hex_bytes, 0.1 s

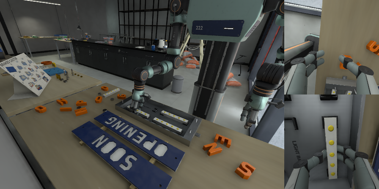R -16 459 655, -4 100 -5, -59 -6 -81, 17, tips 0 -17 143, 12 18 145, -12 17 145. L 489 374 462, 0 100 0, -51 0 -86, 36, tips 0 27 145, 12 -26 147, -12 -26 147. Base. Camera 479, 1 46 89, 100 -3 0

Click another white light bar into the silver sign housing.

8027FD80A7F97FC800FB38008008008008008008008008008047FD800800800800B6E800800800800800800800800800800800800
